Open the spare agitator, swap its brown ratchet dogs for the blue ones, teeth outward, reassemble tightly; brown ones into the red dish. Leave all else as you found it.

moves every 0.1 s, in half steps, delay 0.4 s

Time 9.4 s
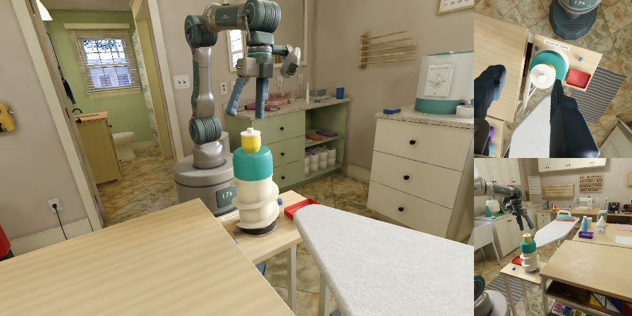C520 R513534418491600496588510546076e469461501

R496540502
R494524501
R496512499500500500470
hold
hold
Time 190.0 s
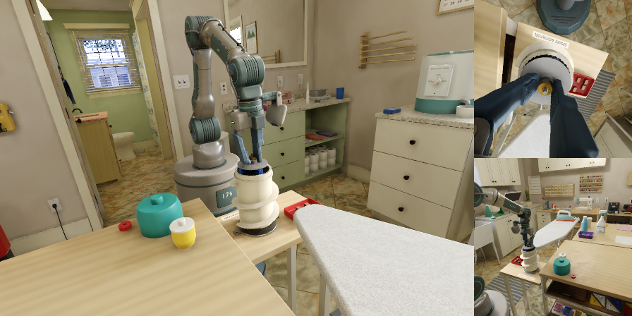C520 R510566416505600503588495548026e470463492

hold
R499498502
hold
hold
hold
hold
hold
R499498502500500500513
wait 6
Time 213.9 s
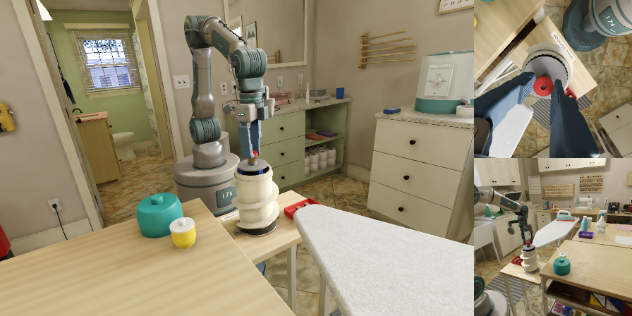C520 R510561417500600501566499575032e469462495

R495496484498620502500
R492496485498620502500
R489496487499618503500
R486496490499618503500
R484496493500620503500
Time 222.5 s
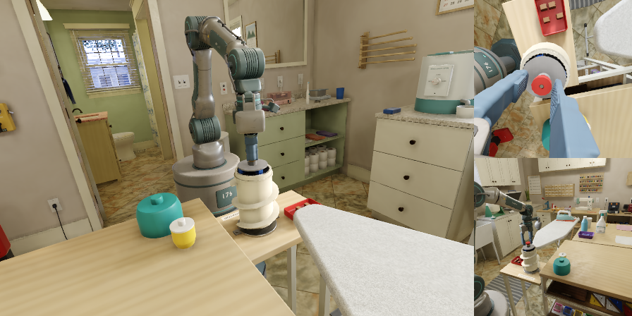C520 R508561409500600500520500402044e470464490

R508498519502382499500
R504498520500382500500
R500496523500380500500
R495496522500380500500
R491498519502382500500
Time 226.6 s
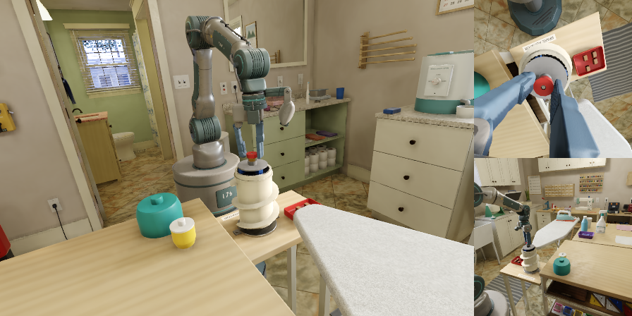C520 R511562413501600501593499464032e470463492

hold
hold
hold
hold
R501496501500516500500
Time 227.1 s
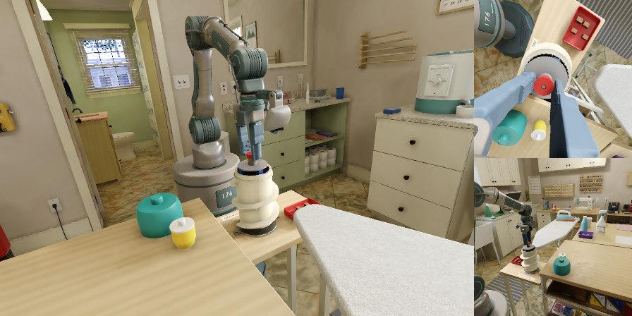C520 R510562411501600500573499431031e470463491

R499496499501536501500
R499496499501544501500
R498496499502540501500
R500496500500526500500
hold
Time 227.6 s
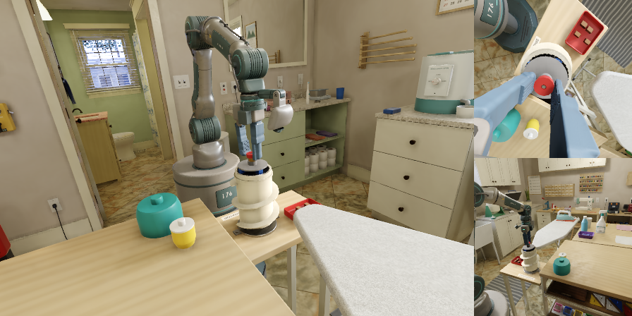C520 R510562411501600500565500424031e470463491

hold
R502496501500516500500
R499496502500524500500
R499496502500526500500
R499496502500522500500
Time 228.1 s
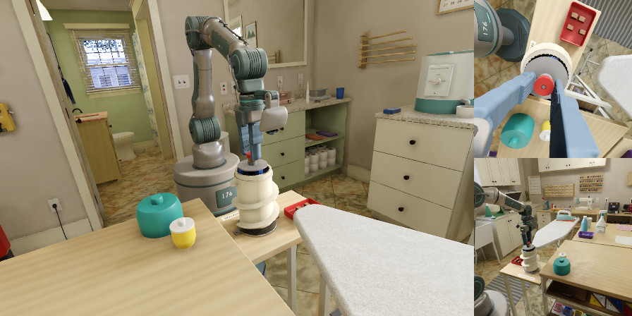C520 R509562411501600500552500415031e470463491

R499496502500516500500
hold
hold
R501496503502506501514
hold
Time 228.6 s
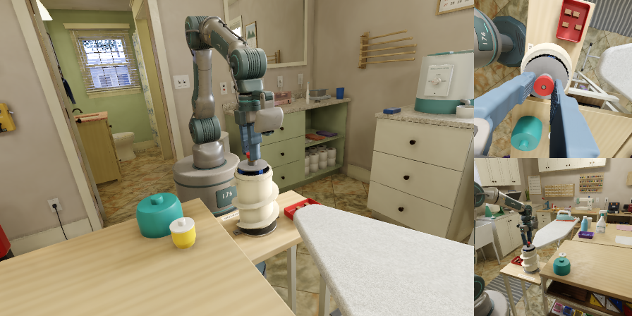C520 R509562410501600500539500408031e470463491

hold
hold
R499498502
R500494500
R501488498
R501474498
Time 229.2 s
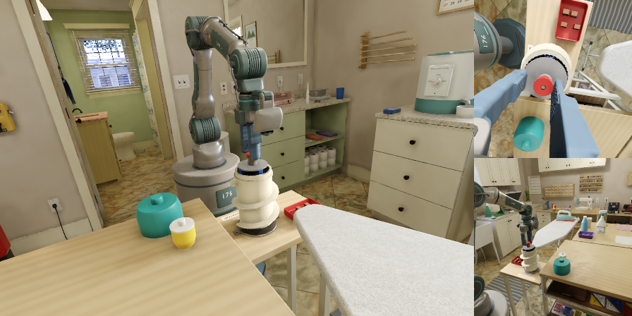C520 R509561410501600501537500407046e470464491

R496462499498496499504
R478466496498484499500
R456480491500468500500
R434496482500450500500
R418506475500438500500
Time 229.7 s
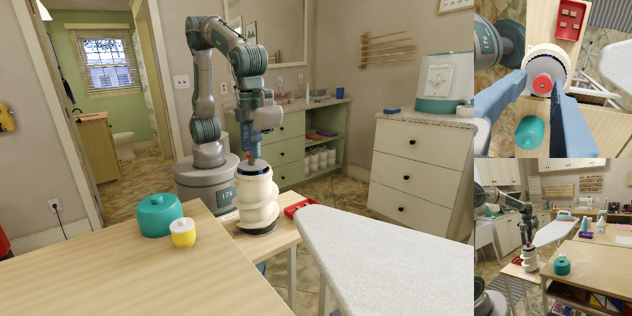C520 R509558409501600501536501407046e470463491

R405516472500430500500
R397524472500422500500
R391530470498418501500
R390532469498416501500
R390534468498416501500
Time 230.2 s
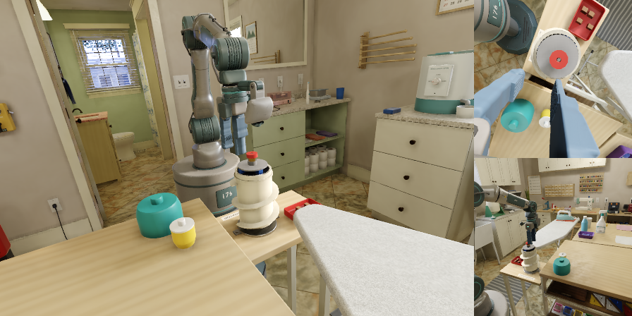C520 R493556405501600501571500429050e465463490

R392534468500418500500
R403532472500424502500
R413530476498432502500
R428524480498444502500
R444518484499458502500
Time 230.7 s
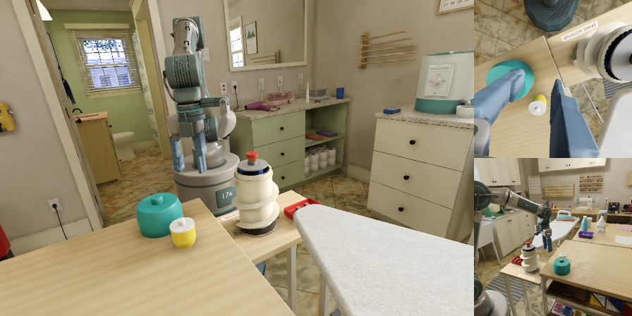C520 R462566395502600501600498505050e457465482

R470508494499476502500
R491502500
hold
hold
hold
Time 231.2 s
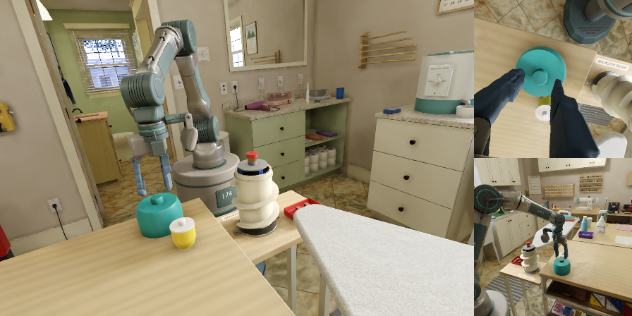C520 R445572389501600501588499548050e452469476

R500504504
R497514505499502502500
R498524503
R498526504500502500500
R497520501
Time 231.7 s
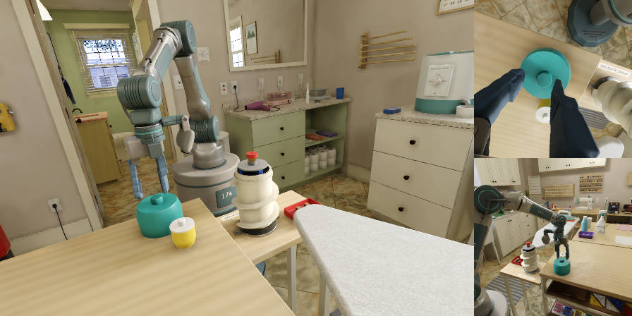C520 R444572389500600500587500549050e452469476

R497508501500500500470
hold
hold
R500498504
hold
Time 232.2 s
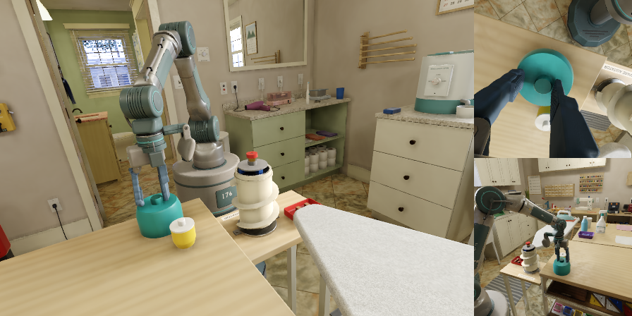C520 R444579389500600500588500548050e452470473

hold
hold
hold
R499488502
R503474504
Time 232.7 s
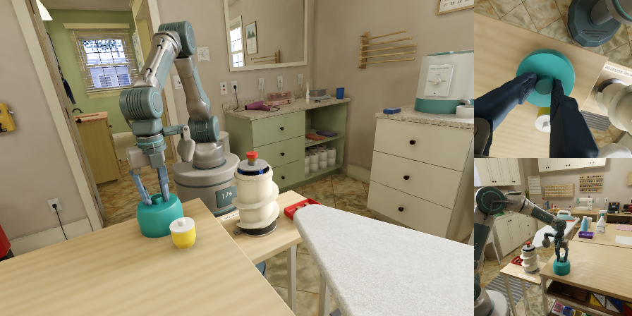C520 R444579389500600500588500548030e451470473

R517458507
R535450510
R553442515
R566436517
R578430524
R585428528
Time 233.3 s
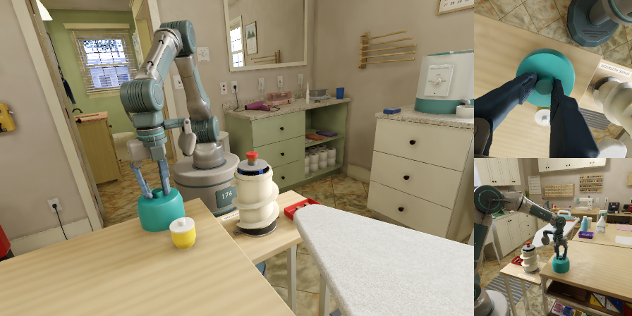C520 R449570391500600500588500548030e453468477

R591426533
R595426535
R599428540
R600434543
R599444544
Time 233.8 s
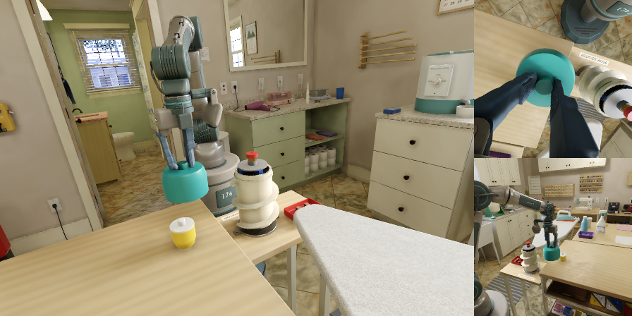C520 R468554396499600500588501548030e459464488

R595454547
R589472546
R583488545
R568502539
R554506531
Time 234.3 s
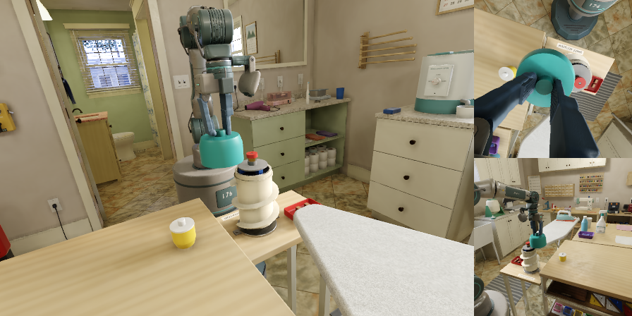C520 R495538407499600500588501548030e464461497

R529504518498500499500
hold
hold
hold
R499498502
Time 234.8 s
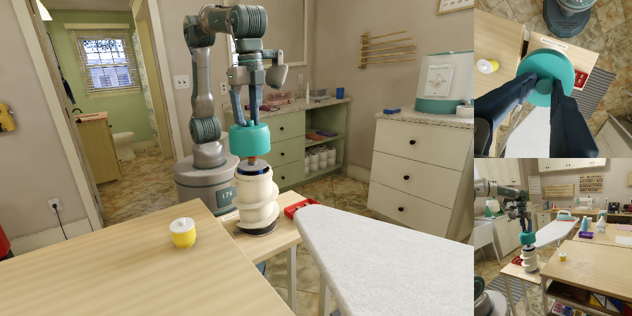C520 R511538416499600500588501548030e467461500

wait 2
R499502502
R499510502
R497522501
R497534501
R499544502
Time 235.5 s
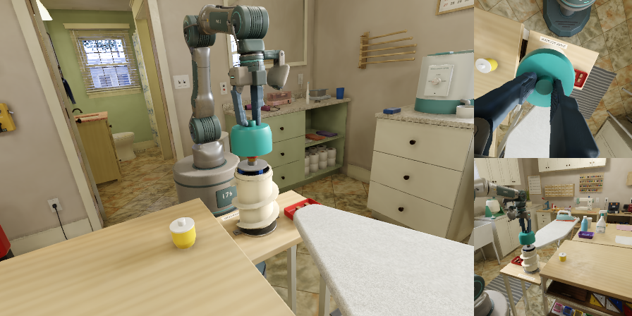C520 R511538416500600500588500548030e467461500

R501550503
R501546503
R499538502
R499524502
R499512502
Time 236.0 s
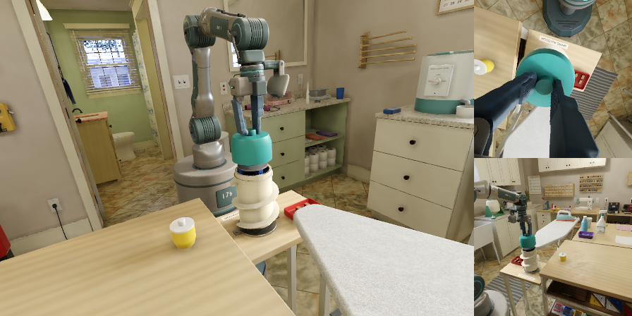C520 R511547416500600500588500548030e468461498

R499510502
R499512502
R499514502500500500500
R499520502
R499526502
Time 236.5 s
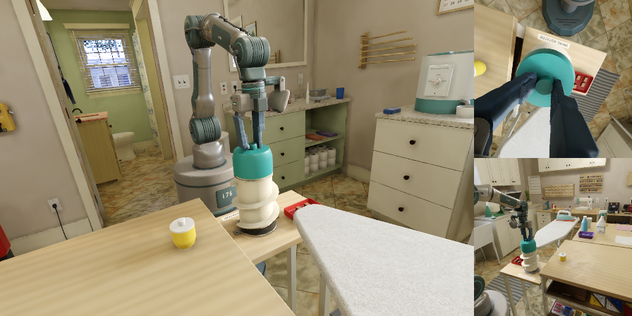C520 R511556416500600500588500548030e469462496

R499532502
hold
hold
R501524503
R501518503
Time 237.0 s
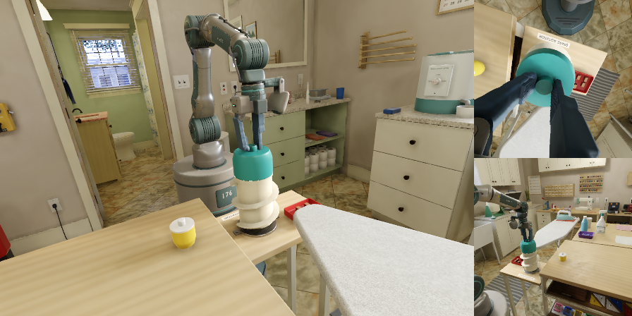C520 R511556416500600499588500548030e469462496

R501508503
R501498503
R501494503
R501492503
R501490503
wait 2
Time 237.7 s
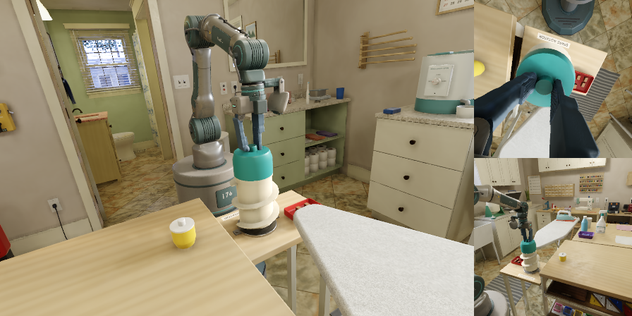C520 R511556416500600500588500548030e469462496

R498496504500500500500
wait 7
R499498502500500500520
hold
hold
hold
R499496502
R503492504
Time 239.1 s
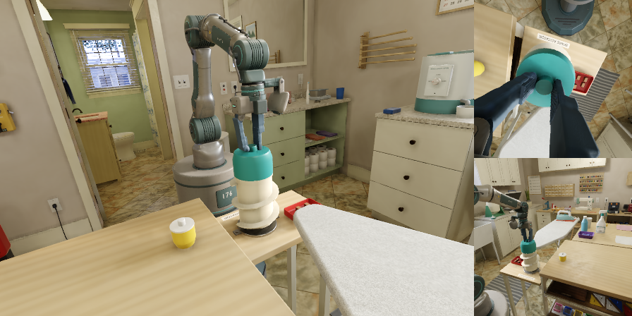C520 R511556416500600500588500548050e469462496

R506486506
R504472505
R497462501500500500526
R483466486499500502500
R468478467
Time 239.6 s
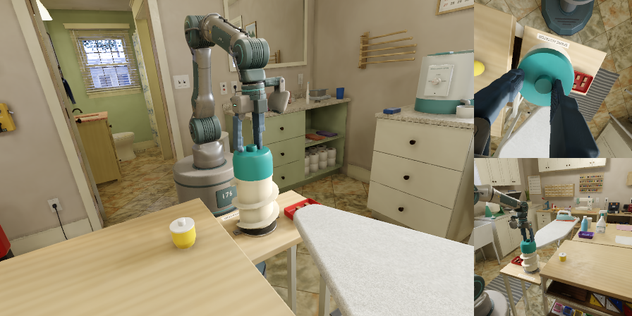C520 R511555416500600500588500548050e469462497

R453496452501500503500
R443510442498500504500
R436526434497500505500
R430536428497500505500
R427548424497500505500
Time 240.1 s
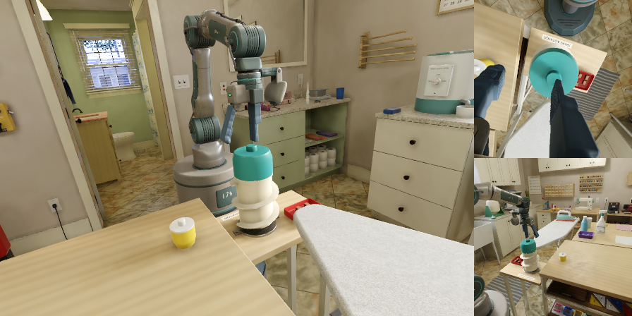C520 R506549410499600500588501548076e468462494

R425554425495500504500
R426558426495500504500
R431560431494500506500
R439558437
R446552444497500505500
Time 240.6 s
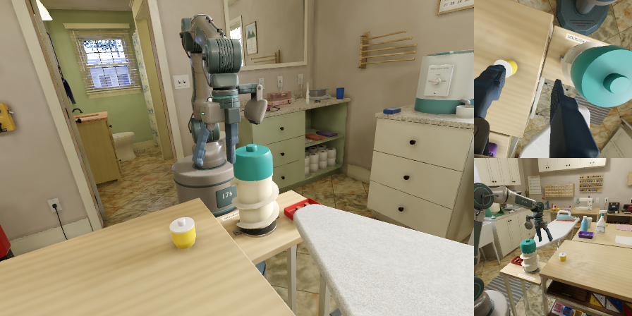C520 R487560390496600498588505548076e467467479

R454542455497500505500
R468532467
R484514484
R495502497
R501496503497498501500
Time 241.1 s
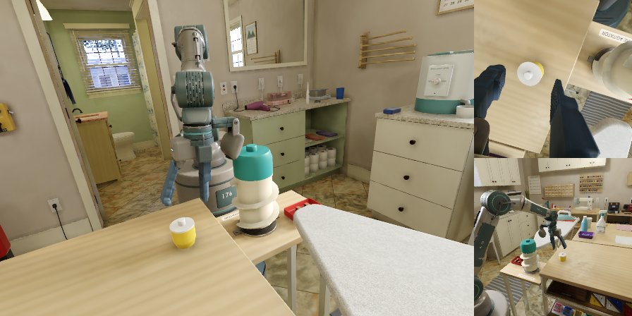C520 R471575373492600497587509548076e464476463

hold
R501498503
hold
hold
hold
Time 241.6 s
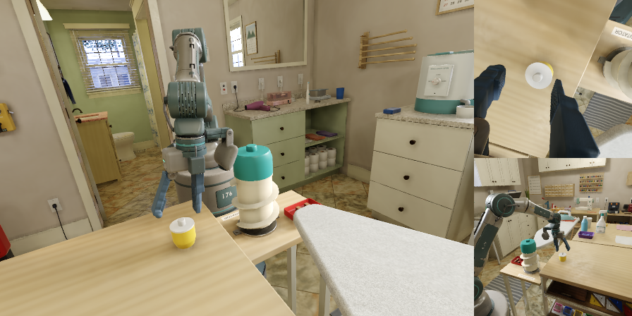C520 R469577370491599495587510548076e463477462

hold
hold
R501496503
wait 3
R499506502
R499518502
R496532503
R496540503
R496538503
R497532501
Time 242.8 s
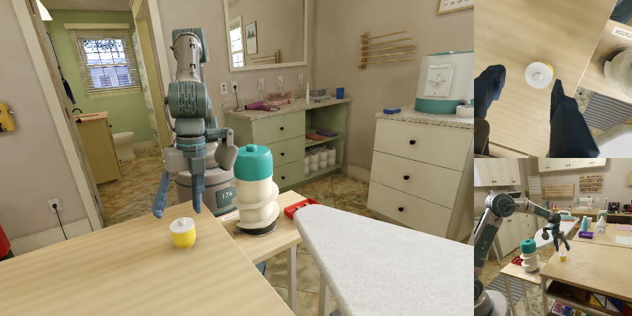C520 R469578370491599495587510548076e463478461

R496518500
R496508500500502500470
hold
hold
hold
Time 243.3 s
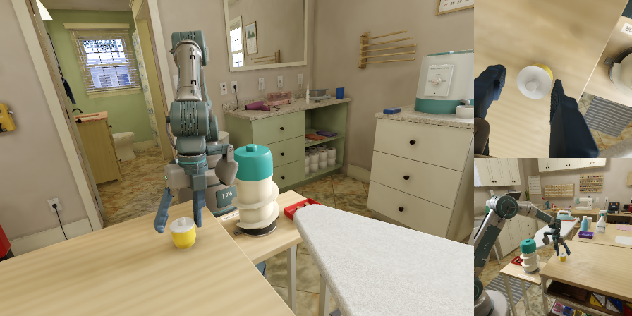C520 R468588370491599495587510548076e463480457

hold
hold
hold
hold
R501486503
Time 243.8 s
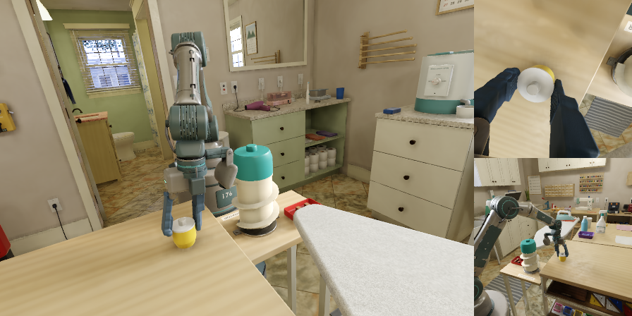C520 R467589370491599495587510548056e463481457

R503472506
R515450519
R529434534
R544420549
R554416559
R562412566
R568412571
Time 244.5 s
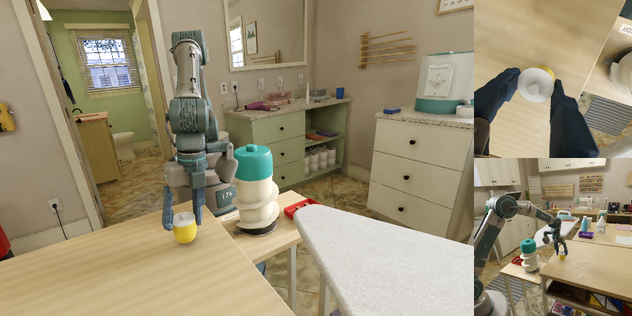C520 R471580373491599495587510548056e464476463

R571416575500500500500
R574420578
R575426579
R577432580
R575446579
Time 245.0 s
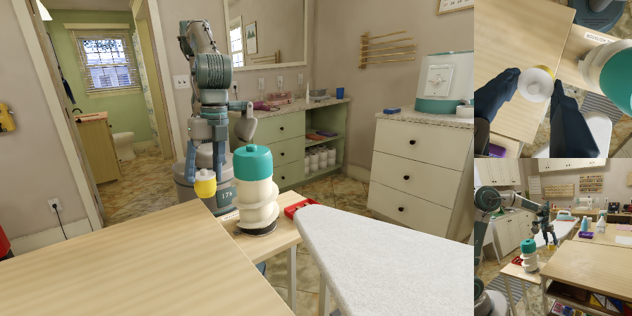C520 R487558390491599494587511548056e468466482

R571458575
R559480564
R546496550
R526502528
hold
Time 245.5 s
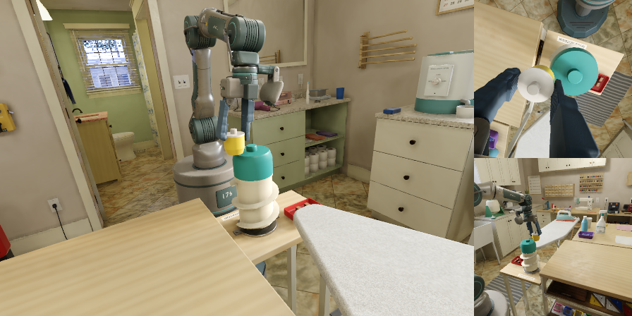C520 R505543409490599494587511548056e469462497

R501498503
R499498502
hold
hold
hold
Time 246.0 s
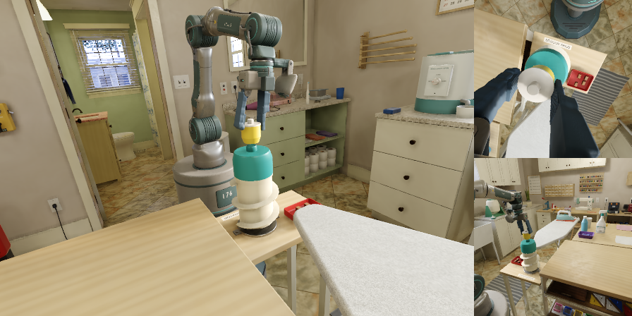C520 R514542417491599495587510548056e469461500

hold
hold
R497498501
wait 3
R498502504
R498508504
R499518502
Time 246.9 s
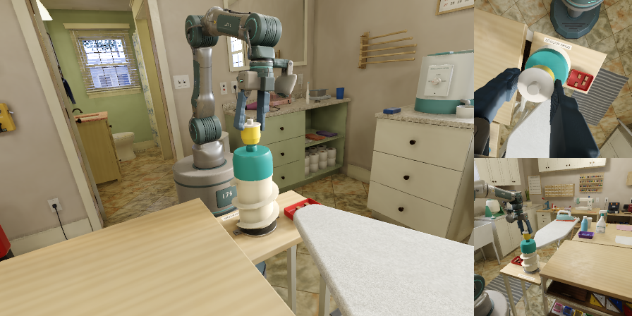C520 R513542417491599495587510548056e469461500

R499524502
R499518502
R499510502
R499508502
R498512504
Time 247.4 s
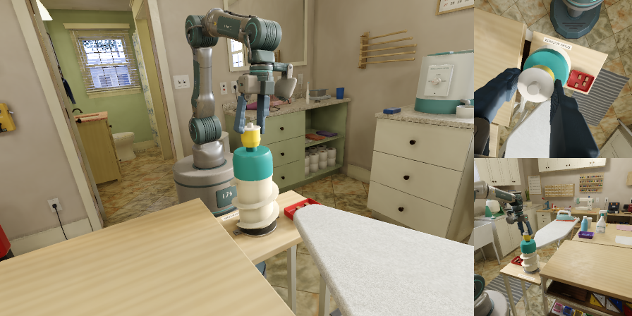C520 R513546417491599495587510548056e470461499

R499514502
R499518502
R497524501
R497528501
hold
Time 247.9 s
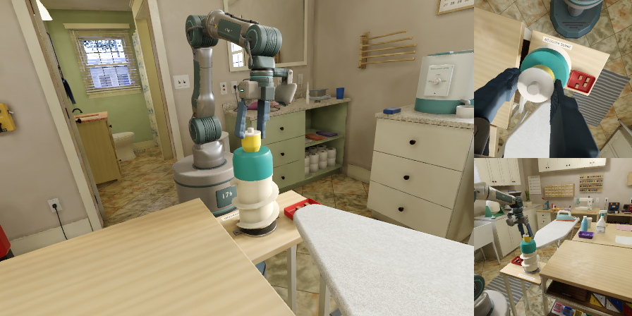C520 R513548417490599494587511548056e470461499

hold
R499522502
R499514502
R499506502
R499498502
R499494502
R499492502
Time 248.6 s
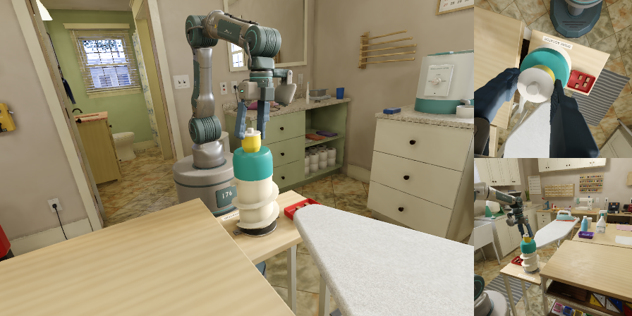C520 R513548417491599495587510548056e470461499

hold
hold
R498498504500500500500
hold
hold
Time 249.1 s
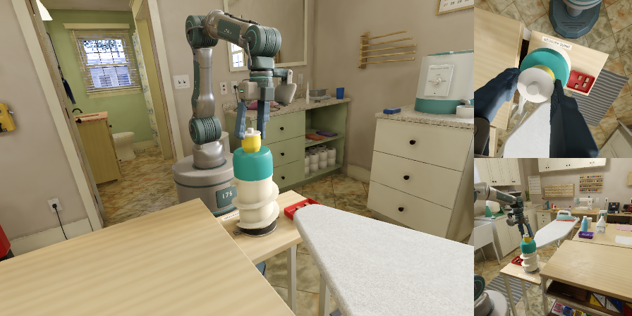C520 R513548417492600496587509548056e470461499

hold
R499498502500500500500
hold
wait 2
R499498502500500500520
hold
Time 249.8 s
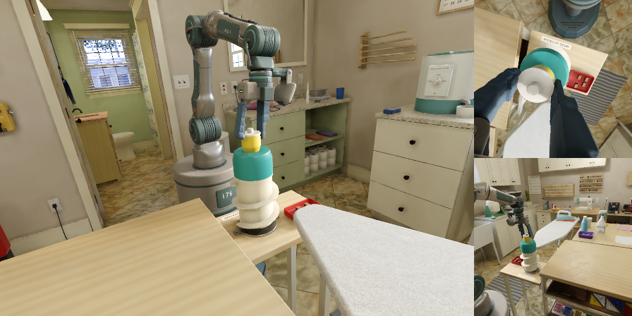C520 R513548417492600496587509548056e470461499

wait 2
R499496502
R503492504498500504500
R504486505
R504476505
R500464504
